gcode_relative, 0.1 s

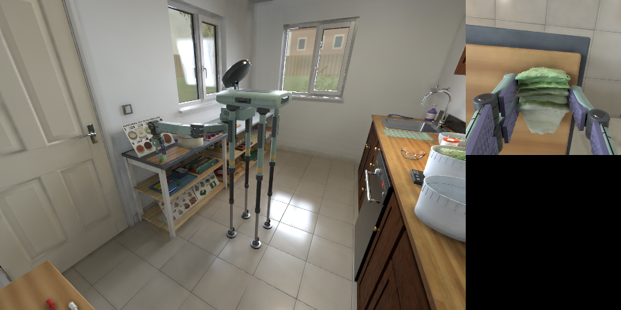R 579 425 841, -9 -1 -100, -11 99 0, 52. Base. Camera -628 1330 1467, 47 -78 -41, -86 -52 -1

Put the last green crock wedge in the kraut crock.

G91 G1 X0.0 Y-3.2 Z14.5 A0.0 B0.0 C0.3 S39.8
